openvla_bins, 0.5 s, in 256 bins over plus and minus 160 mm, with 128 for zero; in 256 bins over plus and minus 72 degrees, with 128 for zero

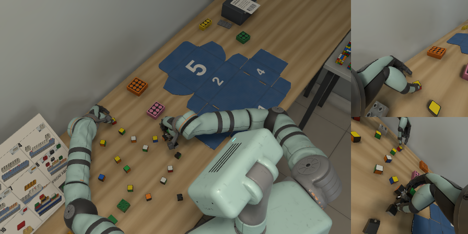R -20 61 1318, 1 54 84, -59 -67 44, 50, tips 13 9 105, 20 71 105, 5 71 105. L -249 -2 1359, 51 20 83, 48 73 -48, 18, tips 13 -18 104, 13 -61 106, 5 -36 62. Base. Camera 1185, -1 -54 -84

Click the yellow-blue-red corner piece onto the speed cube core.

136 139 125 136 123 131 111 128 128 128 128 128 128 128 128 128 134 140 143 128 128 128 28 128 123 128 128 133 128 128 128 128 128 128 128
